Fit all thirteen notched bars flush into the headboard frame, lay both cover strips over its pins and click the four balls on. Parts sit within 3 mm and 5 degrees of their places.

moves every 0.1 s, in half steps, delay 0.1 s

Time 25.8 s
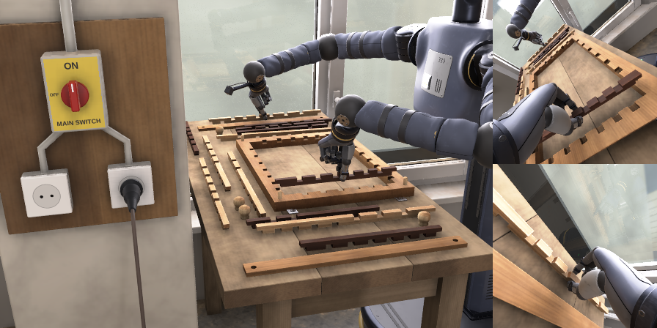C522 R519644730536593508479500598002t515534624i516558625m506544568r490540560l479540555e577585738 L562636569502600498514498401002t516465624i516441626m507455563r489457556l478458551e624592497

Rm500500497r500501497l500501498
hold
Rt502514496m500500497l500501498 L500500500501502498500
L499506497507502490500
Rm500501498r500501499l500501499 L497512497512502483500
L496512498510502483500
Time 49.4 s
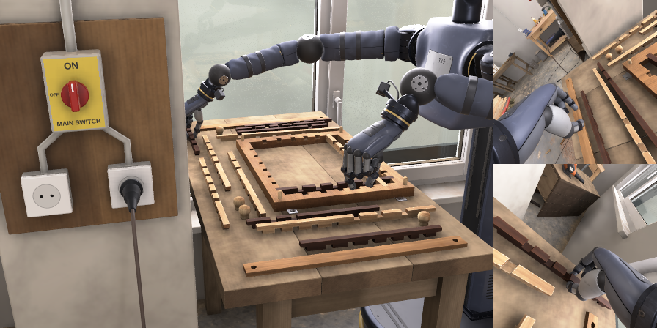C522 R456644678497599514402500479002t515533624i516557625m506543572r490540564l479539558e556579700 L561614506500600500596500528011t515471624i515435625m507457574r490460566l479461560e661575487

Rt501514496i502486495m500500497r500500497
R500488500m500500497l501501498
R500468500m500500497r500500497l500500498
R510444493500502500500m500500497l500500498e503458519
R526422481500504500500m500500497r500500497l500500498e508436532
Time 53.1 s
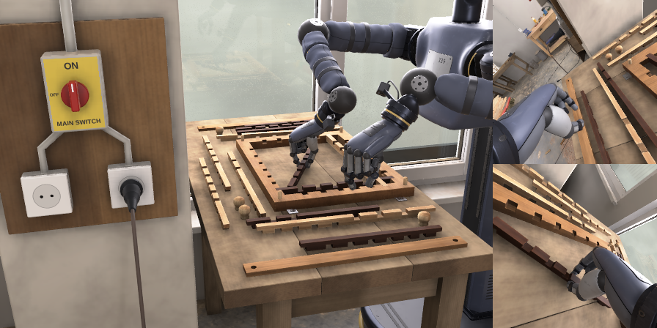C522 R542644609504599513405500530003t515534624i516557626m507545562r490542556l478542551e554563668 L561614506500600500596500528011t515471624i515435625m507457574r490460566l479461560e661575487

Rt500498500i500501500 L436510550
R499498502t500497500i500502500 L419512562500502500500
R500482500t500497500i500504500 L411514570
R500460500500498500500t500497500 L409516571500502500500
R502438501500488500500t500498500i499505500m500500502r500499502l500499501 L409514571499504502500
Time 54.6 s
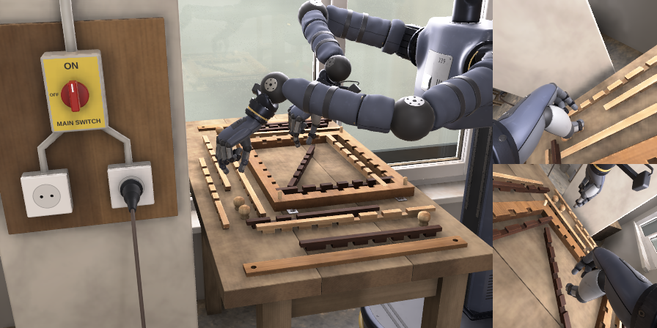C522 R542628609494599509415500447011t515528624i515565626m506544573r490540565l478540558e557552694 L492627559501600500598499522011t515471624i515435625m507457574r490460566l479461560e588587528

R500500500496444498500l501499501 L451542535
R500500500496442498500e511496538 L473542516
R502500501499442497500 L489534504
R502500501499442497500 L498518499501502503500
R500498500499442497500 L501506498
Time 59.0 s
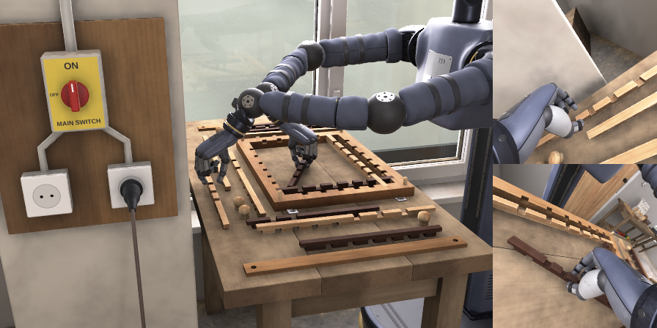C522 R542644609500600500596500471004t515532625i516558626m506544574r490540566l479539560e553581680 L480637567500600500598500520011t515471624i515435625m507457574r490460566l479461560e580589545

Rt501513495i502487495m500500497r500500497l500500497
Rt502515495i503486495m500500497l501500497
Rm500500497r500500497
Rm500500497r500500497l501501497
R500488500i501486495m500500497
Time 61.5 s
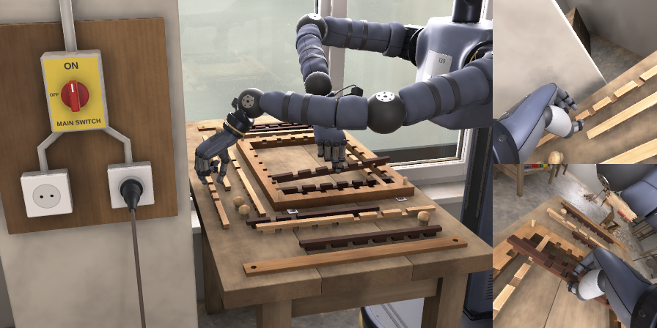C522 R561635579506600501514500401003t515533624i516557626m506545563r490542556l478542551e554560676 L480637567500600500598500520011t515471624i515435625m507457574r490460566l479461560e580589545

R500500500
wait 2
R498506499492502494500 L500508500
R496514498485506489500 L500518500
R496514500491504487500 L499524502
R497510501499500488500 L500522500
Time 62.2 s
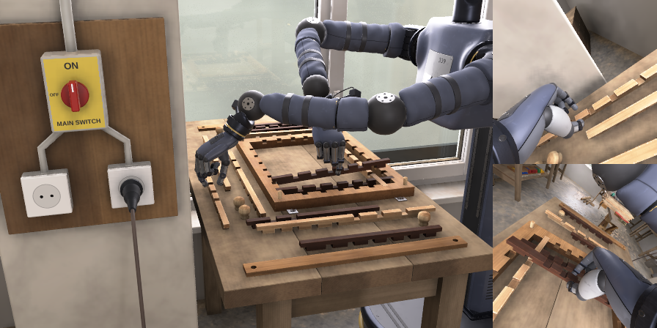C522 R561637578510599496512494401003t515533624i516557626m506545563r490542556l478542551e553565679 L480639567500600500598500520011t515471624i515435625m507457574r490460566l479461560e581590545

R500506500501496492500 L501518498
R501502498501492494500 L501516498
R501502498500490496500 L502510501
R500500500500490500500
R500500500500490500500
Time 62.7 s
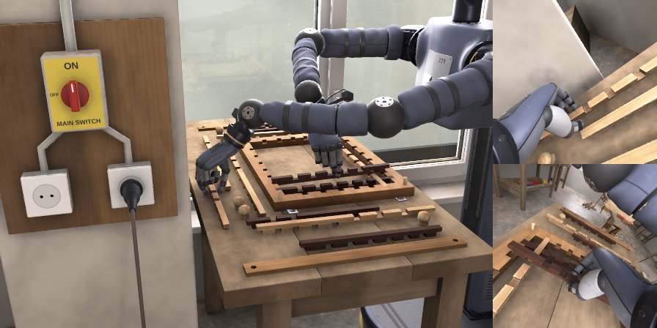C522 R561638578518598496516493402003t515533624i516557626m506545563r490542556l478542551e553573680 L480644567500600500598500520011t515471624i515435625m507457574r490460566l479461560e581592546

R501498498500490500500
R501500498500492500500
R502500501500492500500
R502500501500490500500
R500500500499490502500
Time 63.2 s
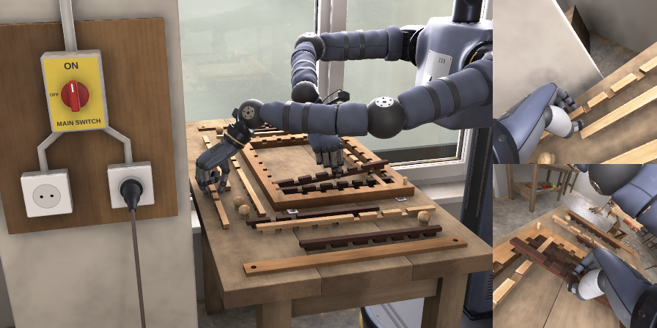C522 R561638578518598497525493403003t516533624i516557626m506545563r490542556l478542551e553575678 L480644567500600500598500520011t515471624i515435625m507457574r490460566l479461560e581592546

hold
R500500500500498500500
hold
hold
hold
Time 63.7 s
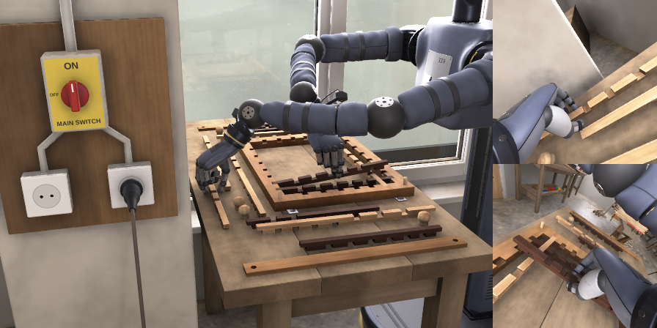C522 R561639578518598498529493405003t516533624i516557626m506545563r490542556l478542551e553577678 L480644567500600500598500520011t515471624i515435625m507457574r490460566l479461560e581592546

R500506500498508504500t499514496r500501499 Lt500495500i500504500
R500512500499516506500e500478511
R500512500499514508500e498476504
R502508501498508510500e500476504 Lt500496500i501504500
R502506501498504510500 Lt500496500
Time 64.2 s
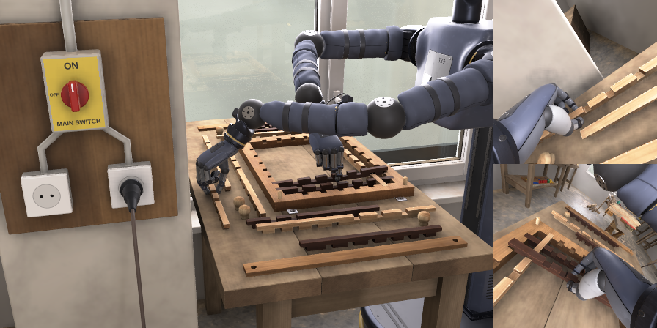C522 R560641578512599495521493403003t515533624i516557626m506545563r490543556l478542551e553573679 L480644567500600500598500520005t515467624i515438625m507456574r490460566l479461560e581592546

R501506503498502510500 Lt500496500i501504500
R502504501499500508500 Lt500497499i500502499
R501502498499500506500 Lt501492497i501508497m500500498r500499498l500499498
R503506499499500508500 Lt501487495i502513495m500500497r500500497l501500497
R504506502498500510500 Lt501486495
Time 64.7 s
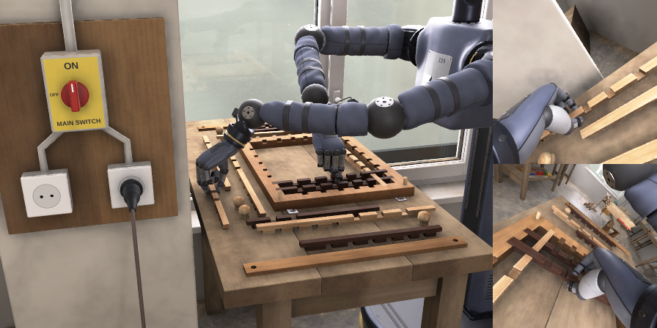C522 R560642578504600494520493402003t515534624i516557626m506545563r490543556l478542551e553569679 L480644567500600500598500520002t515465624i516440625m507456573r490460565l479461559e581592546

R502504501499500508500 Lm500500497r500500497l501500497
Li502513496m500500497r500500497
Lm500500497l500500498
Lm500500497r500500497l500500498
hold
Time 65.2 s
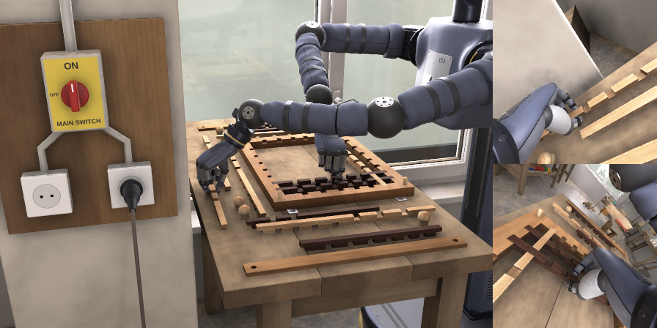C522 R561643578500600493521493402003t515534624i516557626m506545563r490543556l478542551e553566678 L480644567500600500598500520001t515464624i516440625m507456568r490460561l479461555e581592546

Lm500500497r500499497l500499498
hold
Lm500500497l500499498
Rt501510497i502489496
Rt501503499i501496499 Lm500499498r500499499l500499499
Rt500499500i500501500
Rt500498500i500502500
Rt500497500i500503500 Lr499499499l500499499
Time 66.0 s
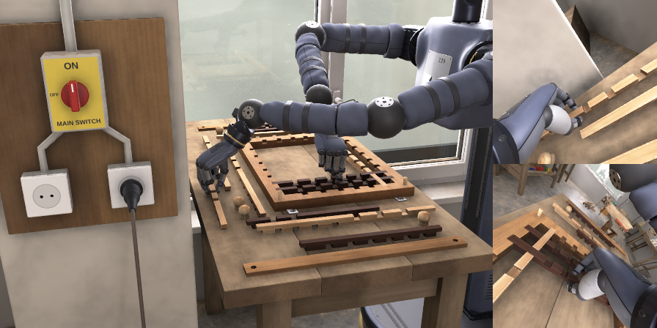C522 R561643578500600493521493402005t515532624i516558626m506545563r490543556l478542551e553566678 L480644567500600500598500520001t515464624i516440625m507455563r490459557l478459551e581592546

Rt500496500i499504500
Rt500496500i499506500m500498503r500498504l500499504
Rt500499500m500499503r500499503l500499503
Rm500499507r500498507l501498506
Rm500500504r500499504l500500503
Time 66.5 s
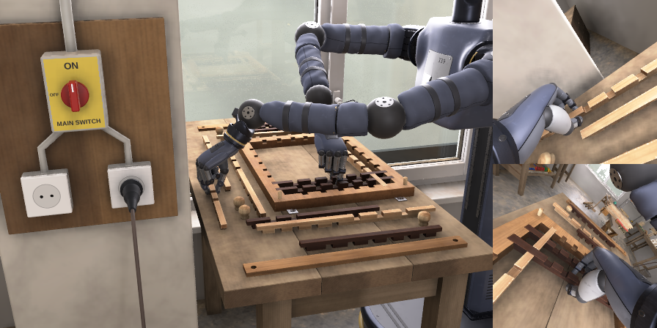C522 R561643578500600493521493402011t515528624i515565626m506544566r490541559l478541554e553567678 L480644567500600500598500520001t515464624i516440625m507455563r490458556l478458551e581592546

Ri500500499l500500503
Rm500500502r500500502l500500502
R500496500m500500502
R502482501m500500502r500500502
R500464504m500500502r500500502l500500501 Lt502488496r500499500
R496446518m500500502
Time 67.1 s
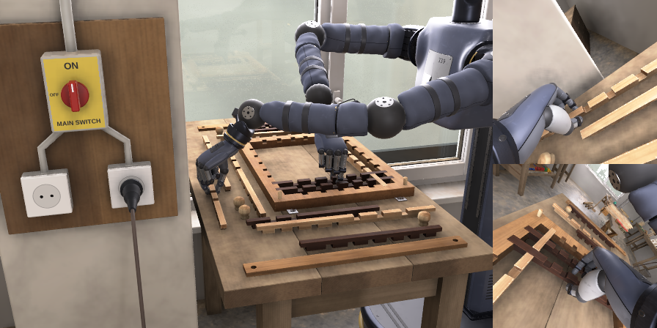C522 R561642578500600493521493402011t515529624i515565625m507543571r490540564l478540558e553566678 L480644567500600500598500520001t515464624i516440625m507455563r490458556l478458551e581592546

R493436539m500500502r500500502e506468551 L500496500
R486448570m500500502l501499501e510470575 L500480500
R481470597503500499500 L504458502
R479488609 L517436510e505472469
R478496611 L536424518
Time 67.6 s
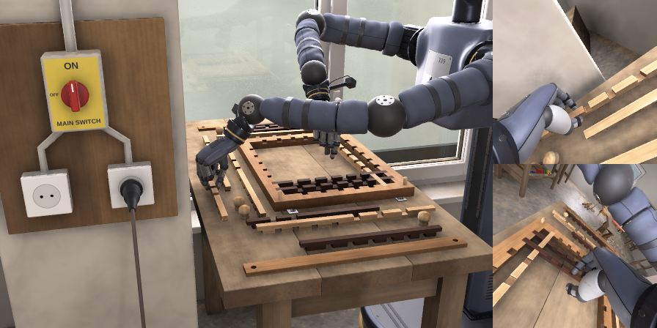C522 R557628593499600493520494402011t515529624i515565625m507543574r490540566l479539559e555559695 L480640567500600500598500520002t516464624i516441625m507455563r490457556l478458551e581591545

R479500609503498499500e533518598 L564434529498500499500
R480500607e539512592 L589456542498502499500
R477500608504500500500e546510589 L601478548
R477500610e549516581 L606490548499502497500
R477500608e553516577 L607496550499502497500
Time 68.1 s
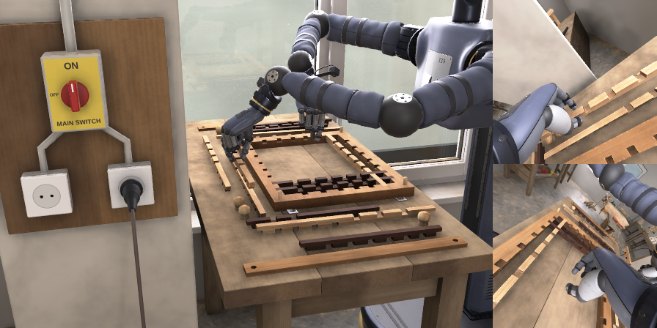C522 R551628624500600495521495402011t515529624i515565625m507543574r490540566l479539560e565563723 L499625576499600499598501519001t516464624i516441625m507455563r490457556l478458551e586587531

R479502609503500499500e557514572 L606500552499502497500
R477500608504500500500e557512563 L607504550499502497500
R477498608e555514553 L605500550499502497500
R477500608e554508546 L605500550499504497500
R477500610503500499500 L607502550
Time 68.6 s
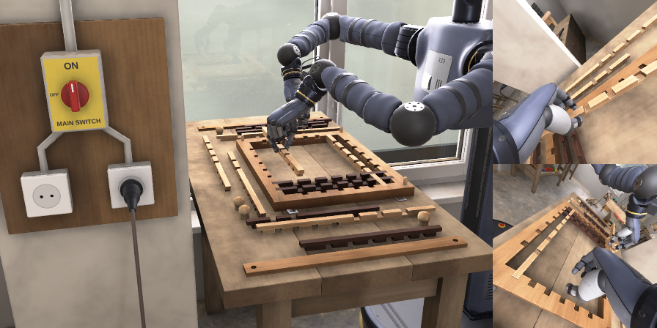C522 R545628654499600497521497402011t515529624i515565625m507543574r490540566l479539560e581568742 L528625590500600498598501517001t516464624i516441625m507455563r490457556l478458551e591590525

R477498610504500500500 L607502550499502497500
R477502608 L604502551e483490523
R477506604503500499500 L600508550499502497500e475462531
R480510598504500500500 L595516547496504498500e470452537
R484524580 L578528537e473456536
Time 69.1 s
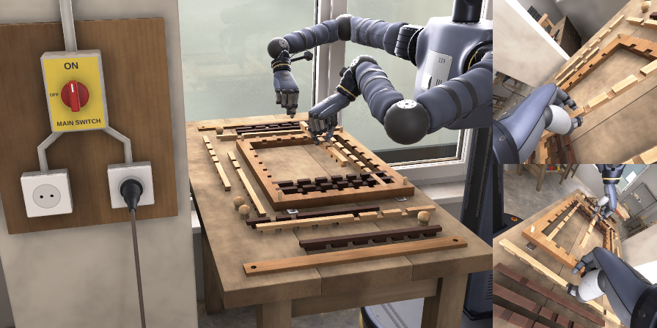C522 R538628685500600498521498402011t515529624i515565625m507543574r490540566l479539560e594570752 L557625604500600496599501515002t516464624i516441625m507455563r490457556l478458551e588588529

R487536558 L557538525e480468530
R492536532 L531538514e487476518
R498530510 L513530506e492476512
R500518500 L502516501e497486503
hold
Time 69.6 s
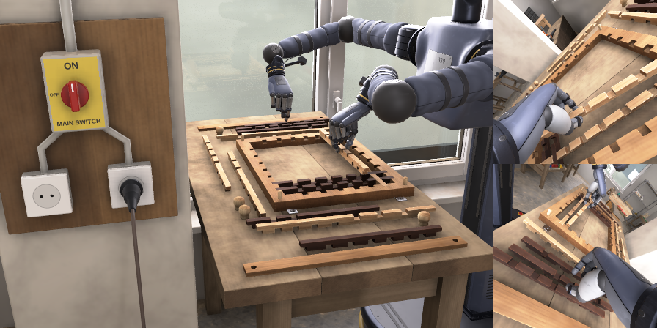C522 R536636698500600500521500402011t515529624i515565625m507543574r490540566l479539560e597572753 L570634610500600495599501514001t516464624i516441625m507455563r490457556l478458551e583580536

hold
hold
hold
R501502498t500504500i500497500 L503506499497502503500
R500506496 L505512498491502505500
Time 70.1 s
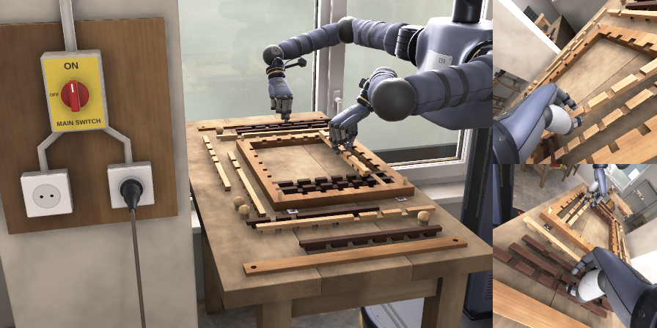C522 R536637698500600500521500402011t515529624i515565625m507543574r490540566l479539560e597572753 L570635610500600495599500514002t516464624i516441625m507455563r490457556l478458551e582579536

R502508496i500496500 L504514500488502503500
R501510498t500502500i500498500r500500499 L501510503487500501500
R500510500t501507498i501494498m500500498r500500498l500500499 L501506503489496500500e488488526
R500508500t500502500i500499500m499500500r499500500l499500500 L502502501494492499500
R501506498t501506498i501494498m500500499r500500499l500500499 L500500500498490499500e493482515
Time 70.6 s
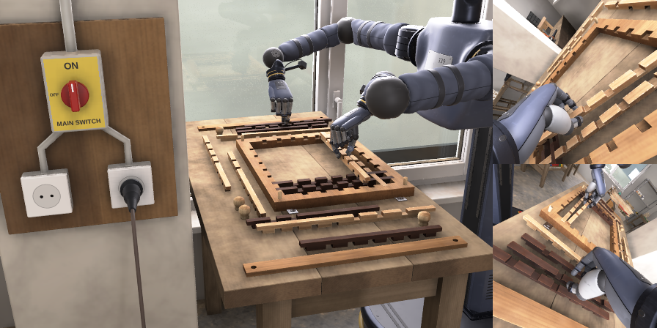C522 R536639698500600500521500402003t515534624i516561625m507543574r490540566l479539559e596573753 L571638610499599485599503514002t516464624i516441625m507455563r490457556l478458551e580579542

R501504498t501509497i502491497m500500497r500500497l500500497 L500500500500490500500
R500502500t500496501i500502501m500500501r500500501l501500501 L500500500500490500500e495484511
Rt499493502 L500500500500492500500e496482514
Rr500500502l500500502 L500500500500492500500e496482514
L500500500500490500500e495488511
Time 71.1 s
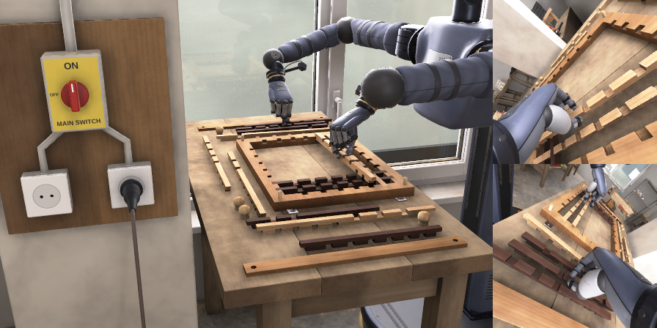C522 R536641698500600500521500402000t515536624i516559625m506543573r490540566l479539559e596572753 L571638610500599484597504522002t516464624i516441625m507455563r490457556l478458551e579575546

L498500499500490500500e497486512
L500500500500490500500e497486512
Le498488510
hold
Lt504488496
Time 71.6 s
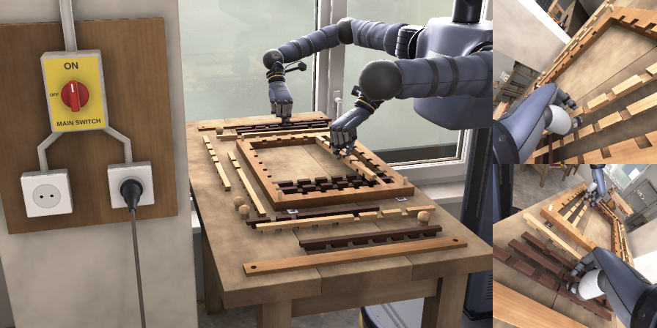C522 R536641698500600500521500402005t515533624i516561625m506543574r490540566l479539559e596573753 L571638610501599485595503530001t515464624i516441625m507455563r490457556l478458551e578571549

hold
hold
Rt500496500i499504500 L500506500504508500500
L500512500508516501500
Rt500495500 L501512498510514502500
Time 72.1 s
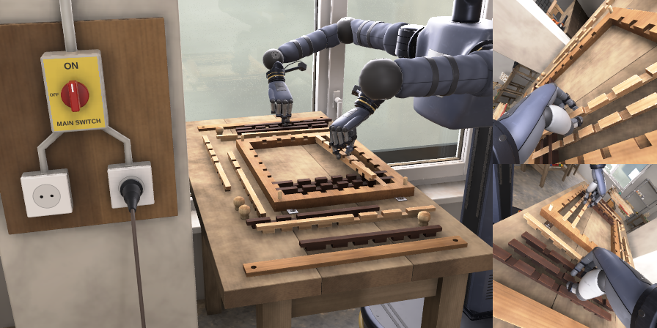C522 R536641698500600500521500402005t515532624i516561625m506543574r490540566l479539559e596572753 L570639610501599486596503528002t516465624i516441625m507455563r490457556l478458551e578571548

L501508498510508502500
R500504500t500499500 L501508498508504501500
R501510503 L503506499508502501500
R501512503 L501504498507500503500
R500512500 L499504497505500502500
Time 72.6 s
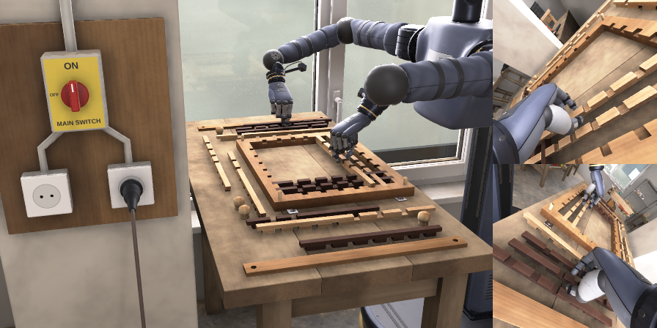C522 R536641698499600500521500402011t515528624i515564625m506543574r490540566l479539559e596573753 L570641610498600494598503520002t516464624i516441625m507455563r490457556l478458551e580573542

R500510500 L499506497508500501500
R499508502 L501506498511500500500
R500506500i499501500 L503504499
L500502500502500501500
R500502500i499503500 L500500500
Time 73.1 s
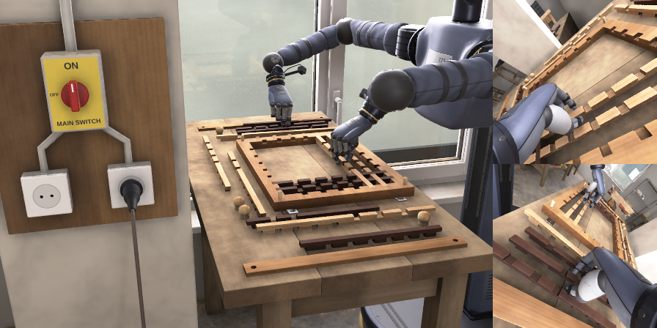C522 R536644698499600500521500402010t515528624i515563625m506543574r490540566l479539559e595573752 L570643610497600501598503521002t517464624i516441625m507455563r490457556l478458551e581575538

hold
hold
hold
Ri500502501
hold
Rt500504500i500498501 Lt501491497i501510496
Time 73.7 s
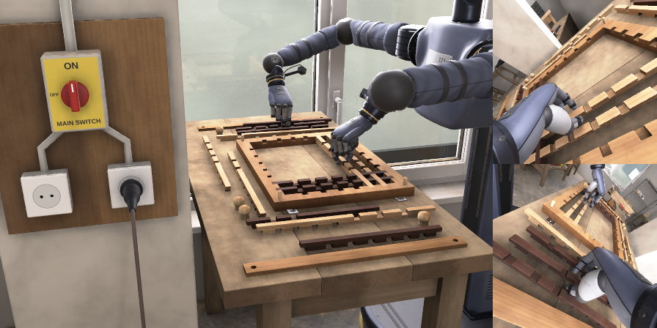C522 R536644698500600500521500402011t515528624i515565625m506543574r490540566l479539559e595573752 L570643610496600501598503521002t517464624i516441625m507455563r490457556l478458551e582575538

Rt500505500i500494500 Lt500497499i500503499
Rt500505500i500493499 Lt500501500i500499500
Rt500505500i501492499 Lt500502500i500498500
Rt500504500i501493500 Lt500503500i500497500
Rt500501499i500498499 Lt501503500i500497500
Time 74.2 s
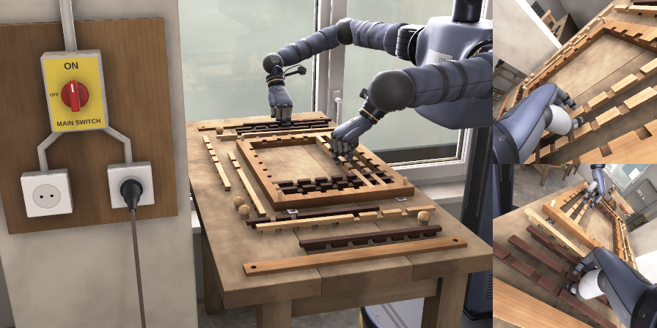C522 R536644698500600500521500402004t515533625i515560626m506543574r490540566l479539559e595573752 L570643610496600501598503521004t516466624i516439625m507455563r490457556l478458551e582575538

Rt501507497i501493497m500500499r500500499l500500499
Rt501513496i502488495m500500497r500500497l501500497 Lt500502500m500500501r500500501l500500501
Rt501515495i502487495 L500498500t500503500
Rm500500497r500500497l501501497 L500482500
Rm500500497r500500497l501501497 L499460497
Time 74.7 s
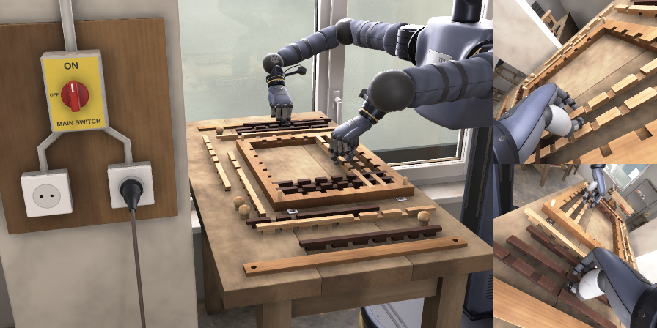C522 R536644698500600500521500402002t515534624i516558625m506543572r490540564l479539557e595573752 L570643610496600501598503521008t516468624i516436625m507455564r490457557l478458551e582575538

Rt502513496i502487495m500500497r500500497 L489440480m500501503r500501502l501502502e514454469
R502496501m500500497r500500497l500500498 L476430456t499500500i499500500m500501506r500502504l500501503e531444441
R501478498m500500497r500500497l500500498 L459444426m499501507r500501504l501502505e551456420
R501458494 L446464405498498499500r500501503l500500503
R505438480m500500497r500501498l500501498 L441478397m499500505r500500502l500500503
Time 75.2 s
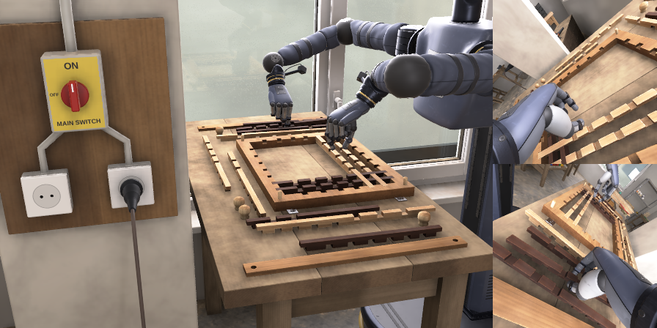C522 R536642698500600500521500402002t515535624i516558625m506544568r491540559l479540554e596573752 L565628601496600501598503521010t516471624i515436625m507456569r490459560l478459555e588564526

R508426462501500498500 L439484396501498498500m500500502r500500502l500500502
R513436433m500500497r499501499 L440488394501498498500t500501500m500500502r500500502
R519456405501502498500 L443488393500496500500m500500501r500500502e570496442
R523476392m500501498r499501499l500501499e464482477 L454488389r500500502l501500501e571494449
R523488390499502497500e458480472 L465486388498498499500r500500502
